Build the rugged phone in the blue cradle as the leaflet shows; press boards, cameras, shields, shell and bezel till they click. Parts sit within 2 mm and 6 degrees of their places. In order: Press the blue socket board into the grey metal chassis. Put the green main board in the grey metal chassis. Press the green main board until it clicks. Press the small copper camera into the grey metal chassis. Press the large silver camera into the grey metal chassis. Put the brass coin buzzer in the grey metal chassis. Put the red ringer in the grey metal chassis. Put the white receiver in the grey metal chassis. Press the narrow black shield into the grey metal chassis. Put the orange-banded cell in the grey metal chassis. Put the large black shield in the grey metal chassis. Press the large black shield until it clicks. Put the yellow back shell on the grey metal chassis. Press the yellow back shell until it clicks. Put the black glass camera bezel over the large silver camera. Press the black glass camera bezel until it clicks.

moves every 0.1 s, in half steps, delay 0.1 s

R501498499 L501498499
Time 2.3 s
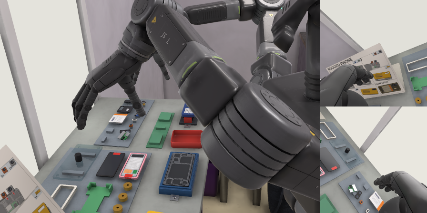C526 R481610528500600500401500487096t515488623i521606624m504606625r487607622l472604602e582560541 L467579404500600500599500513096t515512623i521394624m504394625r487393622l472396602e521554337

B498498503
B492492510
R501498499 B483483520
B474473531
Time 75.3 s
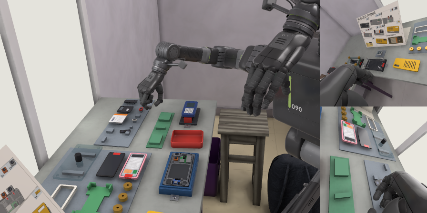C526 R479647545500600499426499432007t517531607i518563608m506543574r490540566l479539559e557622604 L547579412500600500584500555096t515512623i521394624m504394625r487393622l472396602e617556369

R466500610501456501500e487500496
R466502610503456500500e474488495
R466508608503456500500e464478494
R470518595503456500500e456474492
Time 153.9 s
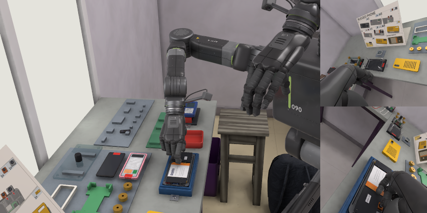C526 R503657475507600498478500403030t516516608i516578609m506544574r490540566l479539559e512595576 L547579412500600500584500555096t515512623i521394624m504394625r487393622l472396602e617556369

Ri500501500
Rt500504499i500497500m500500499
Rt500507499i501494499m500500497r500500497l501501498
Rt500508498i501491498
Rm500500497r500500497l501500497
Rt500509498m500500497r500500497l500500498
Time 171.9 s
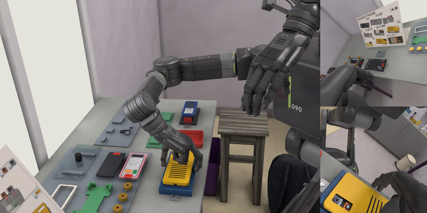C526 R501654462500600500597500478086t515496624i524597625m507597626r490541561l478540555e497608537 L547579412500600500584500555096t515512623i521394624m504394625r487393622l472396602e617556369

R503486500e499488499
R500476500r500500502
R500472500r500500502l501500502
R499476501r500500502
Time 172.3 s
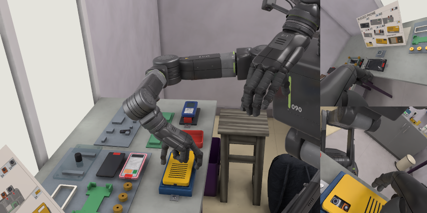C526 R501652462500600500597500478086t515496624i524597625m507597626r490541563l478539557e496607537 L547579412500600500584500555096t515512623i521394624m504394625r487393622l472396602e617556369

R501486501r500500502
Rl500500501
Rt500502500i500498500m500499500
Rt500507500i500493500m500493500
Rt500512500i500488500m500488500
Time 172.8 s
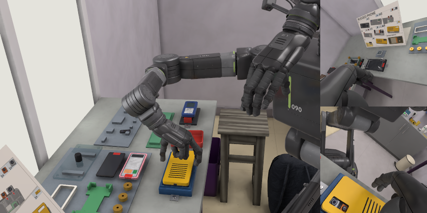C526 R501649462500600500597500478086t515496624i524597625m507597626r490541565l478539559e496606537 L547579412500600500584500555096t515512623i521394624m504394625r487393622l472396602e617556369

Rt500511500i500488500m500488500
Rt500511500i500490500m500489500
Rt500503500i500499500m500498500
Rt500499500i500499500m500499500
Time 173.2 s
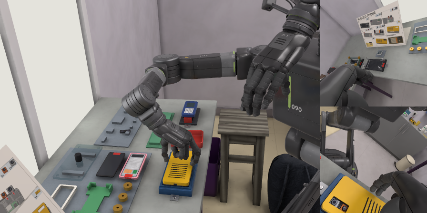C526 R501649462500600500597500478060t515509625i524583625m507584626r490541565l478539559e496606537 L547579412500600500584500555096t515512623i521394624m504394625r487393622l472396602e617556369

Rt500502500i500498500m500498500
hold
Rt500501500i500499500m500499500
Rt500501500i500499500m500499500
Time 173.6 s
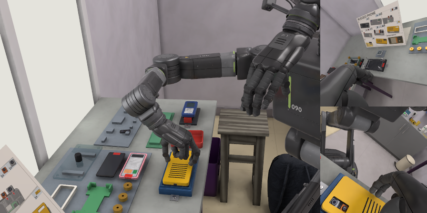C526 R501649462500600500597500478053t515512625i524580626m507580626r490541565l478539559e496606537 L547579412500600500584500555096t515512623i521394624m504394625r487393622l472396602e617556369

Rt500501500
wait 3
R501504499
R500512500
R500516500
R501514501
R503514500
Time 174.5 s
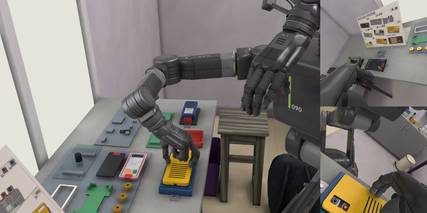C526 R501651462500600500597500478053t515513625i524580626m507580626r490541565l478539559e496606537 L547579412500600500584500555096t515512623i521394624m504394625r487393622l472396602e617556369

R501520501
R501526501
R500532500t500501500i500501500
Rm500502500
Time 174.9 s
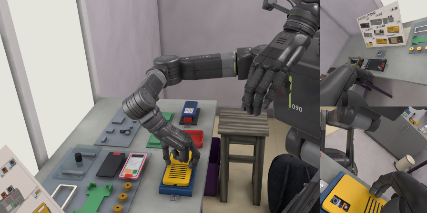C526 R501652462500600499597500477052t515512624i524579625m506579625r490541565l478539559e496607537 L547579412500600500584500555096t515512623i521394624m504394625r487393622l472396602e617556369

Rt500502500
R499520501t500503500i500502501
R499508501i500502501m499503501
R499496501i500502501
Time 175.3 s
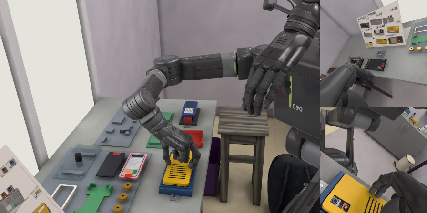C526 R501652462500600500597500477052t515512624i524579625m506579625r490541565l478539559e496607537 L547579412500600500584500555096t515512623i521394624m504394625r487393622l472396602e617556369

R500482503i500502501
R501466501m500502501e500480503
R504458501t500499500m501500500e500476500
R504468501t500499500i500499500m501499500
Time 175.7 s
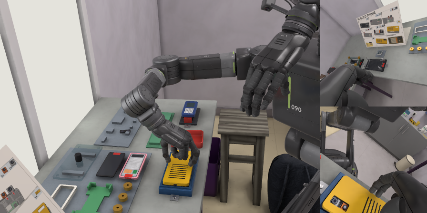C526 R501649462500600500597500478053t515514624i524582626m506582626r490541565l478539559e496606537 L547579412500600500584500555096t515512623i521394624m504394625r487393622l472396602e617556369

hold
hold
hold
hold
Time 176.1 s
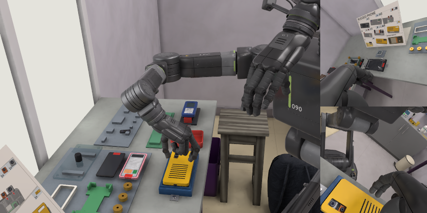C526 R501646462500600500597500478052t515513624i524581626m507581626r490541565l478539559e496604537 L547579412500600500584500555096t515512623i521394624m504394625r487393622l472396602e617556369

Rt500499500i499501500m500499499
Rt500494501i498507501m499488495
Rt500488501i495516500m498471479
Rt501480500i495518499m499465460
Rt501481498i495517497m501476457
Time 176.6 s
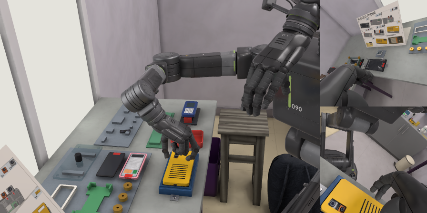C526 R501646462500600500597500478055t515508625i522588627m505568619r490541565l478539559e496604537 L547579412500600500584500555096t515512623i521394624m504394625r487393622l472396602e617556369

Rt501486498i496510498m501490474
Rt500493498m501498490
Rm500500495
hold
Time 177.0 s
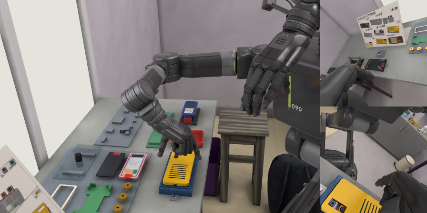C526 R501646462500600500597500478071t516488623i516605624m506543579r490541565l478539559e496604537 L547579412500600500584500555096t515512623i521394624m504394625r487393622l472396602e617556369

R499494504500504500500t499506501i499496501
R491486513500510500500t499512502i499491501
R480482528500520500500t500515501i500488501
R469482545499528501500t500513496
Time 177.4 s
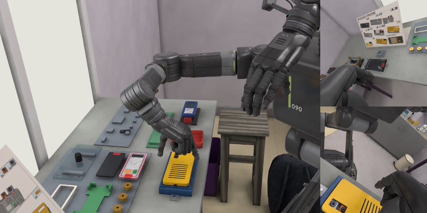C526 R500645463500600500597500475063t515493624i515598626m506544574r490541565l478539559e496604538 L547579412500600500584500555096t515512623i521394624m504394625r487393622l472396602e617556369

R460488558499532501500t500510492
R455492567500534500500t500511485i500495491
R449496570500534500500t501510486i500491486e520496567
R449498570500534500500t501511490i500489483e523494567
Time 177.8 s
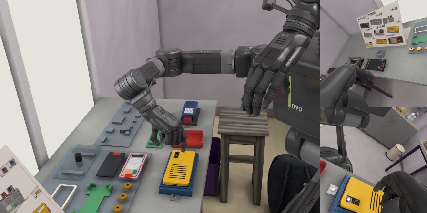C526 R493643473499600500590500457041t515510617i515588625m506544574r490541565l478539559e499603549 L547579412500600500584500555096t515512623i521394624m504394625r487393622l472396602e617556369

R449498570500532500500t502512495i501491488e524494563
R449498573500534500500t501508498i501490495
R448496572500534500500t501505499i502490499
R449498570500534500500t500500499i501495500
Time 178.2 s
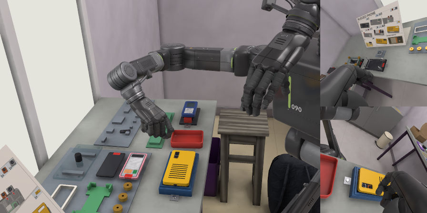C526 R483643486500600500579500439021t517523607i516575608m506544574r490541565l478539559e503603561 L547579412500600500584500555096t515512623i521394624m504394625r487393622l472396602e617556369

R449498570500534500500t500499500i501495500
R449498570501534501500
R449498570501532501500t500502500
R451498569500532500500t500503500
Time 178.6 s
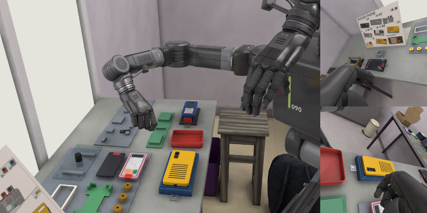C526 R473643499500600499563500422017t517523606i518567608m506544574r490541565l478539559e508603570 L547579412500600500584500555096t515512623i521394624m504394625r487393622l472396602e617556369

R451498571500534500500t500502499i500497499m500500499e520492529
R451496569500534500500t500501500i499500500m501500500
R451500571501534501500i500499499
R451508569500532500500t500502500i500501500m500500501
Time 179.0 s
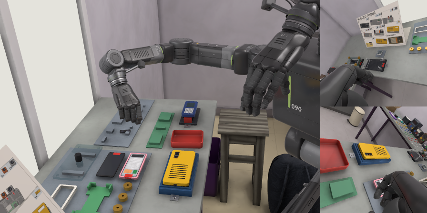C526 R463643513500600500545500411013t517526606i518565608m506543574r490541565l478539559e512602576 L547579412500600500584500555096t515512623i521394624m504394625r487393622l472396602e617556369

R453520566500534500500
R457534558500534500500
R467548548501534501500
R477556534501534501500
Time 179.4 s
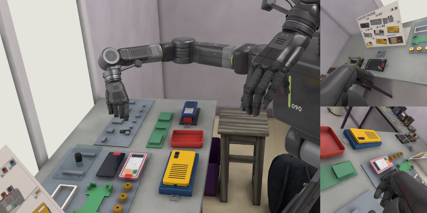C526 R454647525501600499525499403012t517528606i518566607m506543575r490541565l478539559e514603579 L547579412500600500584500555096t515512623i521394624m504394625r487393622l472396602e617556369

R489552517501530501500
R496540507500524500500
R501522501499516501500
hold
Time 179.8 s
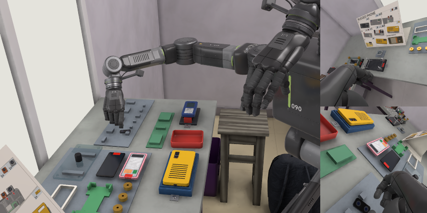C526 R451657530500600500505500400012t517528606i518566608m506543575r490541565l478539559e517605582 L547579412500600500584500555096t515512623i521394624m504394625r487393622l472396602e617556369

R503500500
hold
hold
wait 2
R503496497
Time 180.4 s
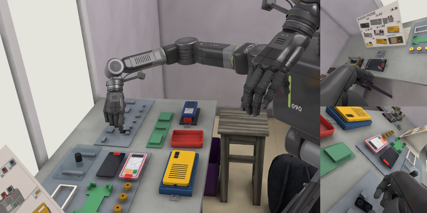C526 R450658530500600499501499400012t517528606i518566608m506543575r490541565l478539559e517605583 L547579412500600500584500555096t515512623i521394624m504394625r487393622l472396602e617556369

hold
hold
hold
R503508500503502500500
R504520501
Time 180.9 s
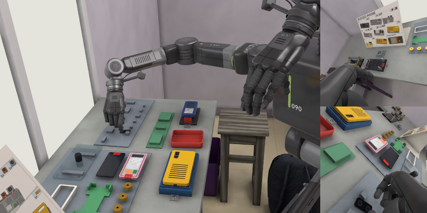C526 R450658529500600499502499400012t517528606i518566608m506543575r490541565l478539559e517605583 L547579412500600500584500555096t515512623i521394624m504394625r487393622l472396602e617556369

R504526501
R503520500
R501512499
R501506499
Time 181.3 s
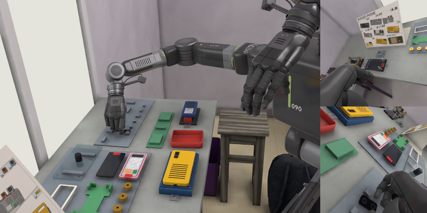C526 R451663530500600501501501400012t517528606i518566608m506543575r490541565l478539559e517606583 L547579412500600500584500555096t515512623i521394624m504394625r487393622l472396602e617556369

hold
R503498500
hold
Rt500504500i500495500
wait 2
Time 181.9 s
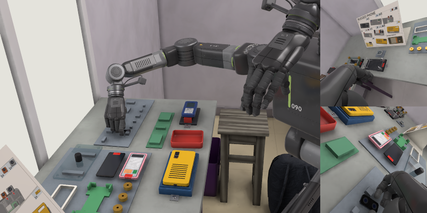C526 R451664529500600500501500400011t517528606i518565608m506543575r490541565l478539559e517606582 L547579412500600500584500555096t515512623i521394624m504394625r487393622l472396602e617556369

Rt501503500i501495500
Ri501495500
Rt500498500i500499499
Rt500501498i500497497m500500498r500500499l501500499
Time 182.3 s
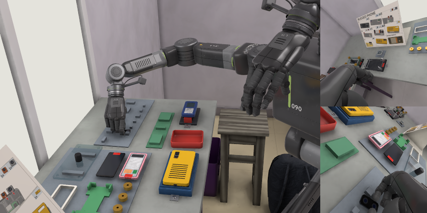C526 R451663529500600500501500400006t518531607i518561609m506543575r490541565l478539559e517606582 L547579412500600500584500555096t515512623i521394624m504394625r487393622l472396602e617556369

Rt500504497i501496497m500500497r500500497l501500497
R503494500t501506497m500500497
R503486500t500506498i501494498m500500497r500500497
R501468499i501493497m500500497r500500497l501501498
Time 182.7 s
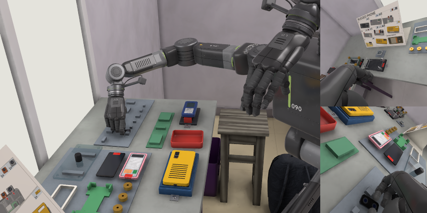C526 R451663530500600501501501400006t518532606i519561608m506543572r490541563l479539557e517606582 L547579412500600500584500555096t515512623i521394624m504394625r487393622l472396602e617556369

R501446499m500500497l501501498
R503444500m500500497r500500497l500501498
R503462500
Rt500506497m500500497r500501497l500500498
